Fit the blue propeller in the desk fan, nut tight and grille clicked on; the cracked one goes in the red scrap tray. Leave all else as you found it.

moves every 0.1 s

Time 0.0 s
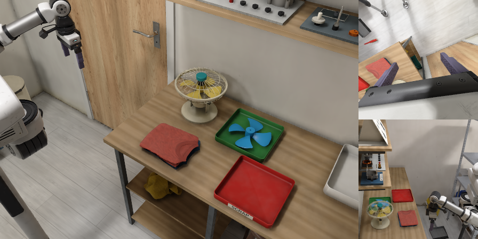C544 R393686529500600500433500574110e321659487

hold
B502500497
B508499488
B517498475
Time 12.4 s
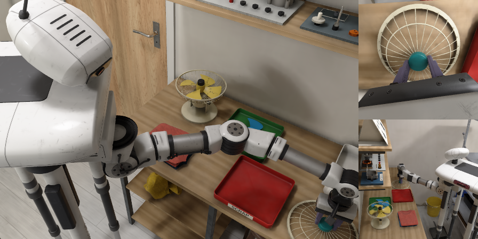C544 R626758392500600500409500541045e544690428

hold
hold
hold
R500491500
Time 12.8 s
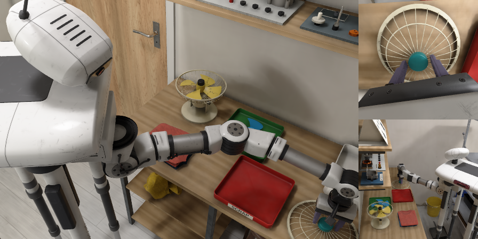C544 R626758392500600500409500541059e544690428

R500476501
R499460503
R496450505
R493447510
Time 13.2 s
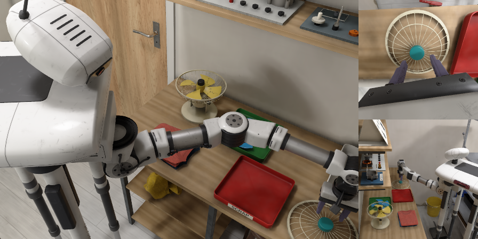C544 R625741393500600500409500541059e543682430

R489448515
R485452523500500500497
R481458530500500500497
R477466537
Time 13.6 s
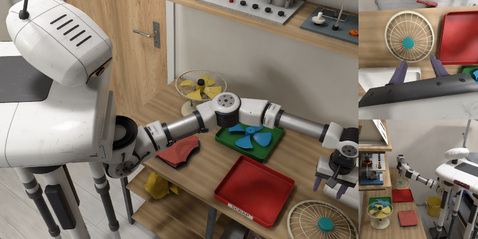C544 R618723403501600500409501541057e538672441

R473475541500499501500
R471483544
R470490546
R470496547e468491541
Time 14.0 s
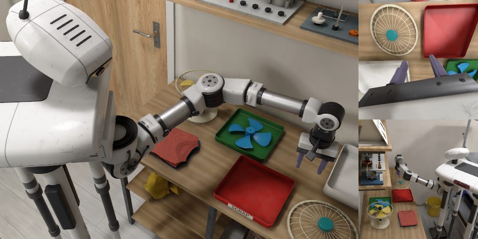C544 R606716421501600500408501540056e527666459

R470499548
R470500548
R470500548
R470500547500499501497
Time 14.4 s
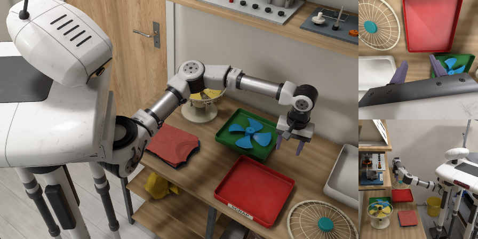C544 R593716441500600500408501540056e512664474

R470500547
R470501547
R470501548500500500500
R470501548
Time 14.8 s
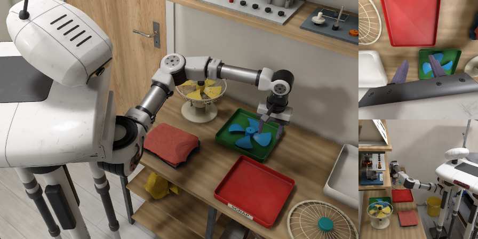C544 R581716460500600500408501539053e496664485

R470500547
R470500547
R469500547
R469500548501499500500
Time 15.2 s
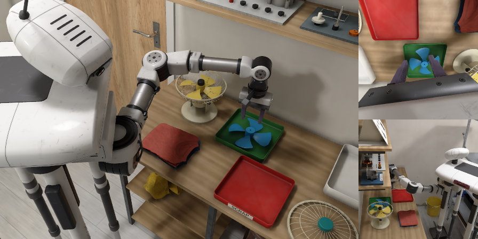C544 R568716479500600500408501539053e480665492

R470500548501499500497
R470500547
R470500547
R470500548
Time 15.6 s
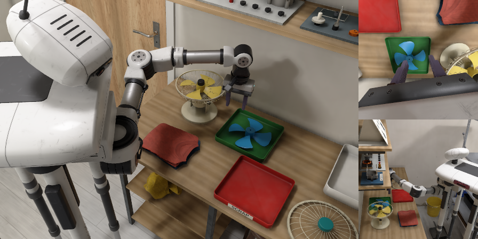C544 R555716498501600500408501538051e466667495

R470500548500499500500
R470500547
R470500547
R470500548
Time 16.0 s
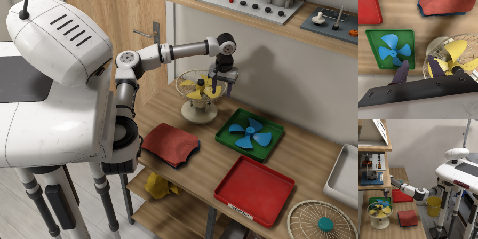C544 R542716518501600500407501538050e456669496

R470500548
R470500548500499500497
R470500547
R473500543
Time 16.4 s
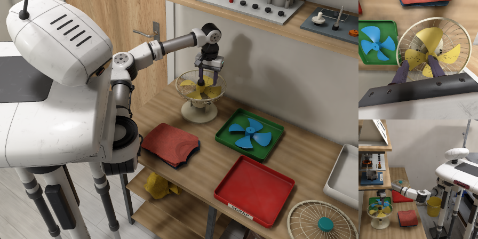C544 R529716537501600499407501537050e450670496

R478500535501500501500
R486500523
R494500510
hold
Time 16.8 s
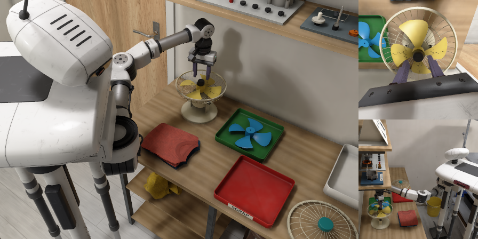C544 R524716545500600500407500537047e449671496

hold
hold
R500500500
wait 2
R500503500500504500500
R501506500500509500496
R501509500500513500500
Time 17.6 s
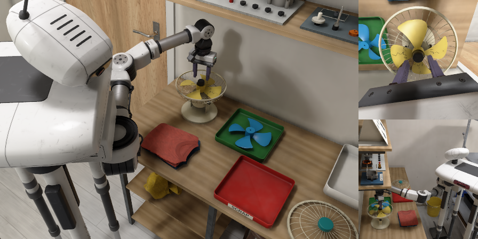C544 R524717545500600500409500542047e449671497

R501511500500514499494
R500512500500513500500
R499512500500510500500
R500511500
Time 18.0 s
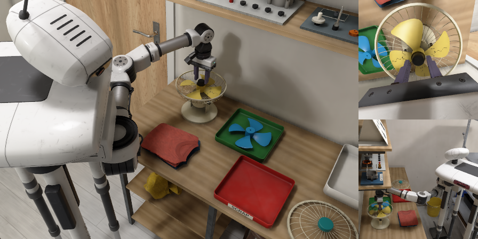C544 R524722545500600500418500558041e449674497

R500511501
R500507500
R500503500
hold
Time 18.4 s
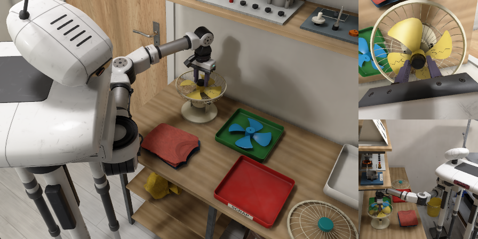C544 R524725545500600500419500559041e448675497

R500500500500500500460
R500500500500500500460
R500500500500500500460
hold
R501500500500500500467
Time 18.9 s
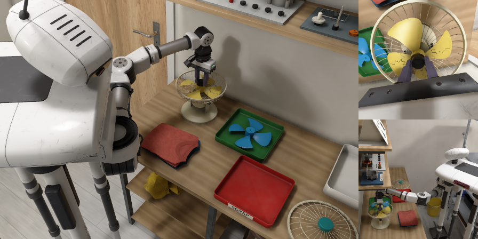C544 R524725545500600500419500559031e448675497

R500500500
hold
R500500500500498500500
R500500500500497500500
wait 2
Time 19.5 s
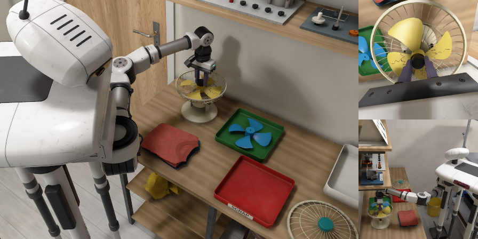C544 R524725545500600500418500557031e448675497

R500500500500477500500
R500500500500456500500
R500500500500445500500
R500500500499445500500
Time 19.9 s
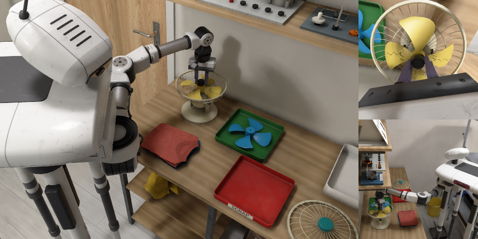C544 R524725545500600500401500512031e448674497

R500500500499445500500
R501500500499445500500
R501500500499445500500
R501500500499445500500
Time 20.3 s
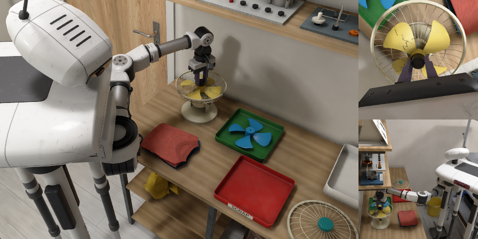C544 R524725545500600500421500439031e448672497

R501500500499445500500
R501500500499445499500
R502500500499445499500
R502500500499445499500
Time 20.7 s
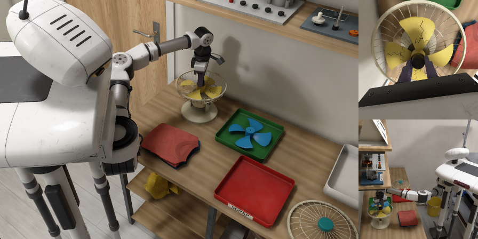C544 R524725545500600501487501401031e448670496

R502500501499445499500
R502500501499444499500
R502500501499444499500
R502500501499445499500
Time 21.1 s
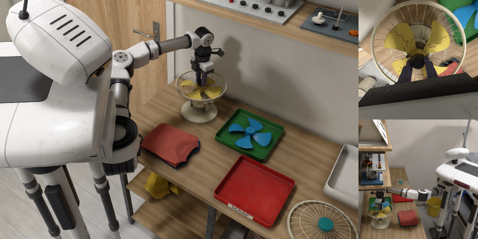C544 R524725545499600501553501415031e448667496

R502500501499445499500
R502500501499445499500
R501500502499445498500
R501500502499445498500
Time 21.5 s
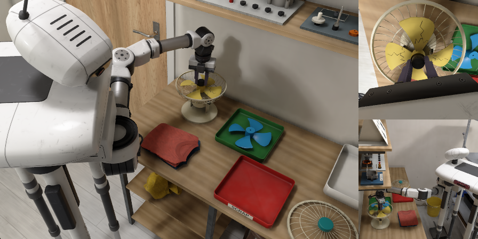C544 R524725544499600500599501486031e449664495

R501500502500445499500
R501500502500445499500
R501500502500444499500
R500500502500444499500
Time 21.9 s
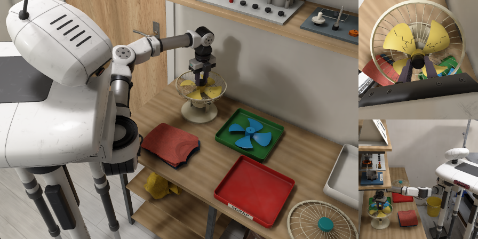C544 R524725545499600500580501560031e450661494

R500500502500445499500
R500500501500445500500e500498499
R500500501500445500500
R500500501500448500500
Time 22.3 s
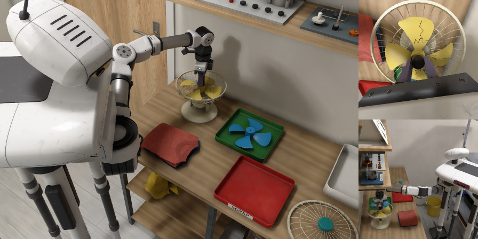C544 R524724545500600500515500599031e450659493

R500500501500466500500
hold
hold
hold
R500500501500500500511
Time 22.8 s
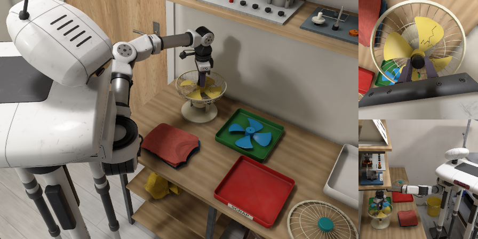C544 R524724545500600500485500599031e451658493

hold
hold
hold
R500500499500512500500
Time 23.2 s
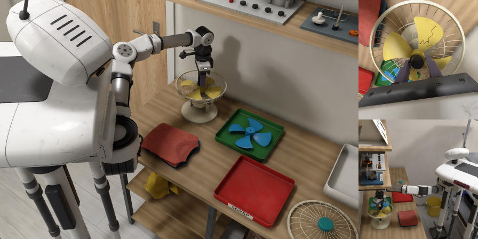C544 R524724545500600500485500599042e451658493

R500500499500532500500
R500501500500548500500
R500501501501554500500
R500500500501555500500
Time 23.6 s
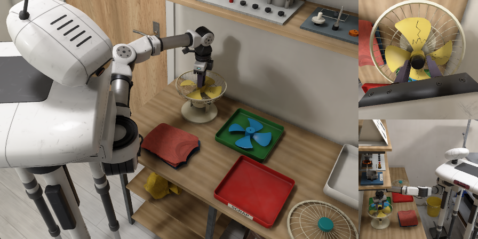C544 R524725545500600500541500591042e450661494

R500499500501555500500
R500500500500555500500
R500500500500555500500
R500500500500555500500
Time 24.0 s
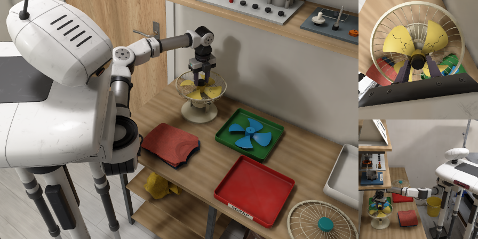C544 R524724545500600500593500536042e449664495

R500500500501555500500
R500500500501555500500
R500500500501555500500
R500501500500555500500
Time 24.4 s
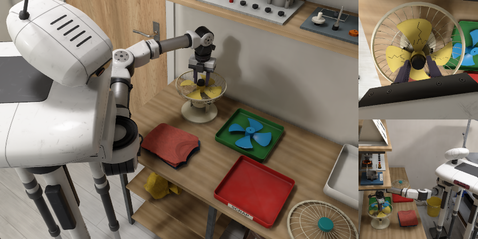C544 R524725545500600500592500460042e449667495

R500500500500555500500
R500500500500555500500
R500500500501555500500
R500500500501555500500
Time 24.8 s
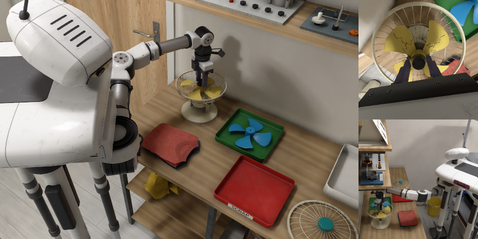C544 R524725545500600500537500407042e448670496

R500500500500555500500
R500500500500555500500
R500500500501555500500
R500500500501555500500
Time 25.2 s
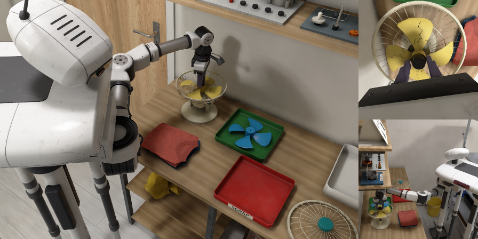C544 R524725545500600500461500408042e448672497

R500500500500555500500
R500500500500555500500
R500501500501555500500
R500500500501543500500
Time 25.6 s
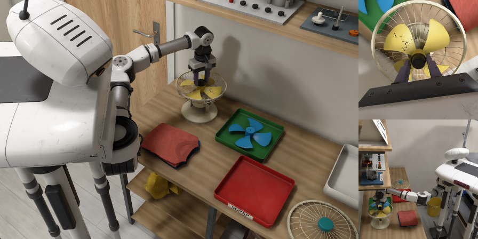C544 R524725545500600500407500462042e448674497

R500500500500522500500
R500500500500507500500
R500500500
R500500500500500500460
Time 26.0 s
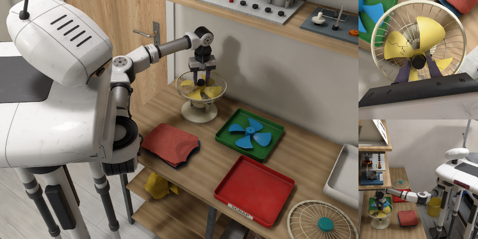C544 R524725545500600500402500482042e448674497

R500500500500499500460
R500500500500499500460
hold
R500500500500500500468
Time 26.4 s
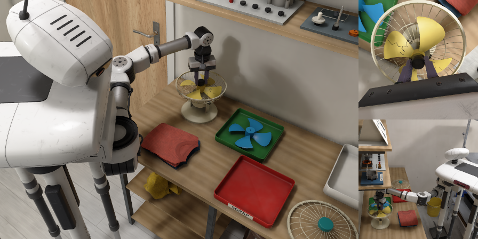C544 R524725545500600500402500481031e448674497

hold
R500500500500489500500
R500499500500468500500
R501499500500452500500
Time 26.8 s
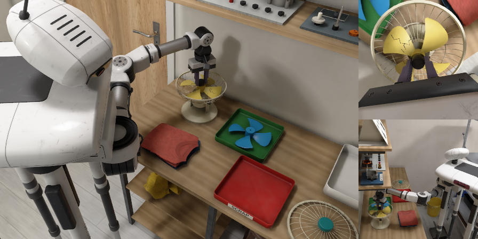C544 R524725545500600500411500454031e448674497

R501499500499446500500
R501499500499445500500
R501499500499445500500
R501500500499445500500
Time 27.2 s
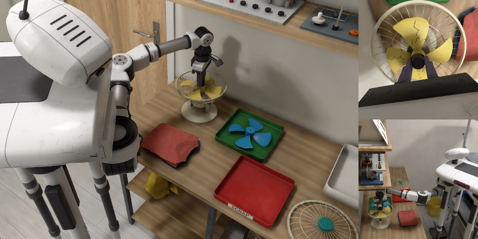C544 R524725545500600501468501405031e448672497

R501500500499445500500
R501500501499445499500
R501500501499445499500
R501500501499445499500
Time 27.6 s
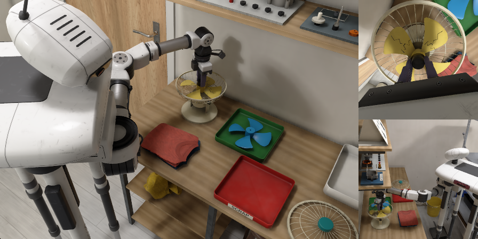C544 R524725545499600501544501410031e448669496

R501500501499445499500
R501500501499444499500
R501500501499444499500
R501500501499445498500
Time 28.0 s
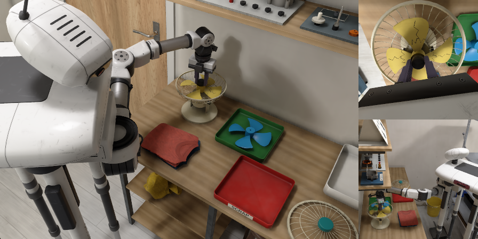C544 R524725545499600501591501459031e449666495

R501500501499445498500
R501500501499445498500e500498500
R501500501499445499500
R501500501500445499500
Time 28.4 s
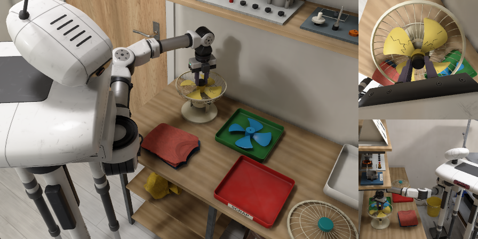C544 R524725545499600500590501543031e449665495

R501500501500445499500
R500500501500445499500
R500500501500445499500
R500500501500445499500
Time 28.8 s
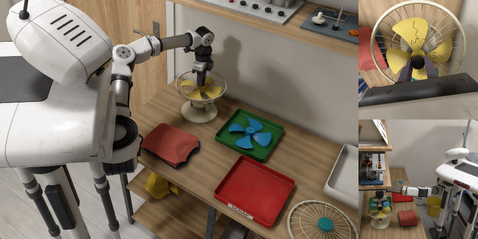C544 R524724545500600500534500594031e450661494

R500500501500445499500
R500500501500456499500
R500500501500477500500
hold
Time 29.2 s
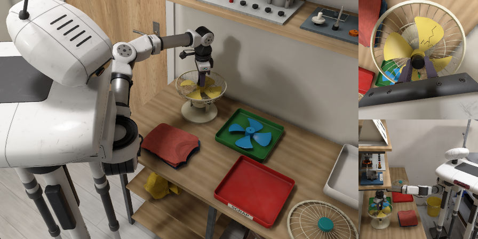C544 R524724545500600500485500599031e451658493

hold
R500500501500500500511
hold
hold
hold
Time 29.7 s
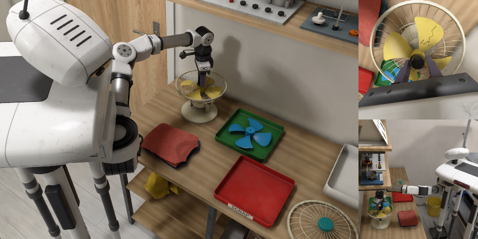C544 R524724545500600500485500599042e451658493

hold
hold
R500500499500504500500
R500500499500522500500
R500500500500541500500
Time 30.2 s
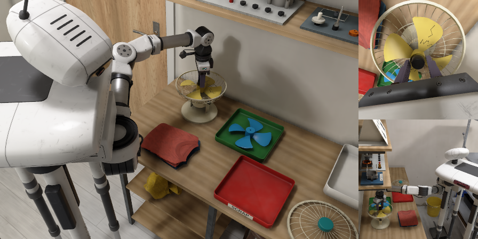C544 R524724545500600500497500600042e451659493

R500500501501552500500
R500500500501555500500
R500500500501555500500
R500500500500555500500
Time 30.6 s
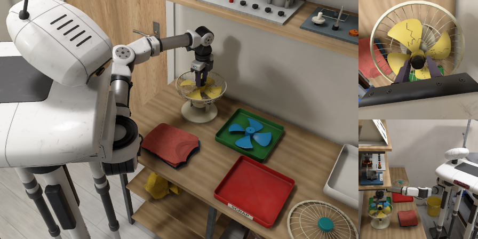C544 R524724545500600500559500581042e450662494

R500500500500555500500
R500500500500555500500
R500500500501555500500
R500500500501555500500
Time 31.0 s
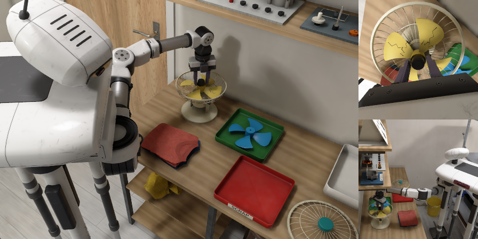C544 R524724545500600500600500507042e449665495

R500500500501555500500
R500501500500555500500
R500500500500555500500
R500500500500555500500
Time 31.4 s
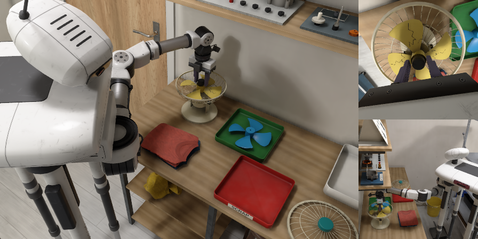C544 R524724545500600500582500443042e449668496

R500500500501555500500
R500500500501555500500
R500500500500555500500
R500500500500555500500
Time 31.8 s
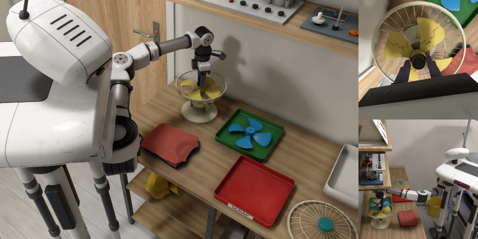C544 R524724545500600500508500400042e448671496

R500500500501555500500
R500500500501555500500
R500500500500555500500
R500500500500555500500
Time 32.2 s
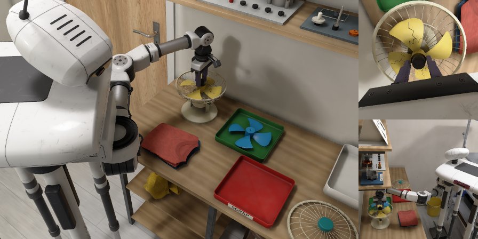C544 R524724545500600500444500417042e448673497

R500500500501555500500
R500500500501551500500
R500500500500533500500
R500500500500513500500
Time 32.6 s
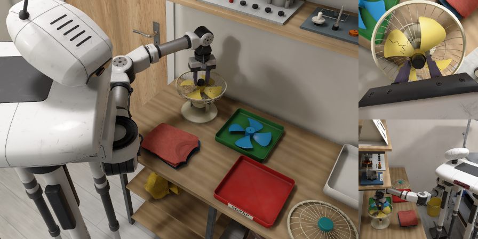C544 R524724545500600500402500479042e448674497

hold
R500500500500500500460
R500500500500500500460
R500500500500500500460
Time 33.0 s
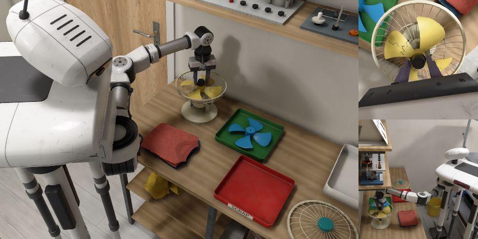C544 R524724545500600500402500481037e448674497

R500500500500500500462
hold
hold
R500500500500496500500
